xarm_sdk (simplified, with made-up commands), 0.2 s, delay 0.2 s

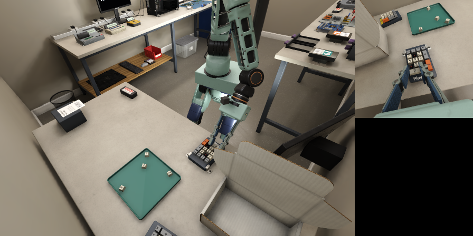R 455 221 54, 65 -9 -76, -14 -99 0, 32. Base. Camera 888 382 642, -55 -45 -70, -58 81 -7
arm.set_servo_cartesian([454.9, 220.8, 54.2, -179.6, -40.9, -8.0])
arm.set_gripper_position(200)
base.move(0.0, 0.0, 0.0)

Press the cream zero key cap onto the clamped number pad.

arm.set_servo_cartesian([455.2, 221.4, 44.5, -179.7, -40.7, -8.0])
arm.set_gripper_position(142)
base.move(0.1, 0.0, 0.0)
